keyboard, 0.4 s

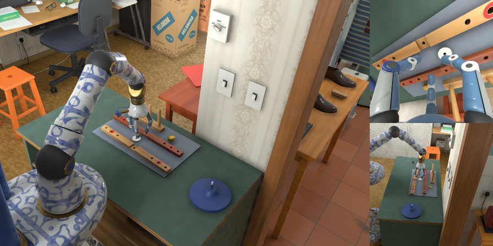R -128 1031 1240, 5 99 -10, 11 10 99, 47, tips 0 -31 147, 27 16 147, -27 16 147. Base. Camera 1114, 5 61 79, 100 -8 0

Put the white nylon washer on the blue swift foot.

> a18 f23 w31 i4 e11 j2 x1
